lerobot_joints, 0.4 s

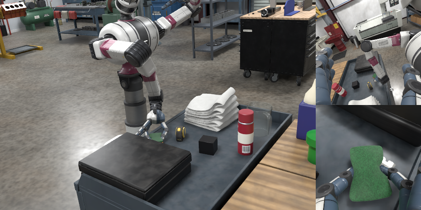R joints 98 14 26 118 53 81 79, 434 -303 23, 41 -62 -67, -78 -62 10, 39, tips 0 -30 146, 23 98 133, 0 27 148, -23 101 131. L joints 142 74 84 127 -16 -43 33, 306 103 628, 10 -97 -20, -91 0 -42, 126, tips 0 76 145, 23 -74 147, 0 -74 147, -23 -74 147. Torso joints 316. Camera 1382 -1406 813, -59 71 -39, 79 61 -8
{"right_j1.pos": 98.3, "right_j2.pos": 14.5, "right_j3.pos": 26.0, "right_j4.pos": 118.1, "right_j5.pos": 52.7, "right_j6.pos": 81.0, "right_j7.pos": 78.7, "right_grip.pos": 31, "right_thumb_x.pos": 0.0, "right_thumb_y.pos": -29.7, "right_thumb_z.pos": 145.5, "right_index_x.pos": 23.0, "right_index_y.pos": 97.7, "right_index_z.pos": 133.5, "right_middle_x.pos": 0.0, "right_middle_y.pos": 26.9, "right_middle_z.pos": 148.0, "right_ring_x.pos": -23.0, "right_ring_y.pos": 100.9, "right_ring_z.pos": 130.8, "left_j1.pos": 141.5, "left_j2.pos": 74.4, "left_j3.pos": 84.2, "left_j4.pos": 127.2, "left_j5.pos": -15.6, "left_j6.pos": -43.0, "left_j7.pos": 32.7, "left_grip.pos": 100, "left_thumb_x.pos": 0.0, "left_thumb_y.pos": 75.7, "left_thumb_z.pos": 144.9, "left_index_x.pos": 23.0, "left_index_y.pos": -74.1, "left_index_z.pos": 146.5, "left_middle_x.pos": 0.0, "left_middle_y.pos": -74.1, "left_middle_z.pos": 146.5, "left_ring_x.pos": -23.0, "left_ring_y.pos": -74.1, "left_ring_z.pos": 146.5, "t1.pos": 316.1}

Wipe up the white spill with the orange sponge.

{"right_j1.pos": 98.3, "right_j2.pos": 16.3, "right_j3.pos": 23.6, "right_j4.pos": 122.5, "right_j5.pos": 49.5, "right_j6.pos": 82.3, "right_j7.pos": 82.3, "right_grip.pos": 19, "right_thumb_x.pos": 0.0, "right_thumb_y.pos": -24.1, "right_thumb_z.pos": 144.6, "right_index_x.pos": 23.0, "right_index_y.pos": 100.9, "right_index_z.pos": 130.5, "right_middle_x.pos": 0.0, "right_middle_y.pos": 17.2, "right_middle_z.pos": 145.9, "right_ring_x.pos": -23.0, "right_ring_y.pos": 101.2, "right_ring_z.pos": 130.7, "left_j1.pos": 141.5, "left_j2.pos": 74.3, "left_j3.pos": 84.2, "left_j4.pos": 127.2, "left_j5.pos": -15.7, "left_j6.pos": -42.9, "left_j7.pos": 32.7, "left_grip.pos": 100, "left_thumb_x.pos": 0.0, "left_thumb_y.pos": 75.8, "left_thumb_z.pos": 144.9, "left_index_x.pos": 23.0, "left_index_y.pos": -74.1, "left_index_z.pos": 146.5, "left_middle_x.pos": 0.0, "left_middle_y.pos": -74.1, "left_middle_z.pos": 146.5, "left_ring_x.pos": -23.0, "left_ring_y.pos": -74.1, "left_ring_z.pos": 146.5, "t1.pos": 316.0}
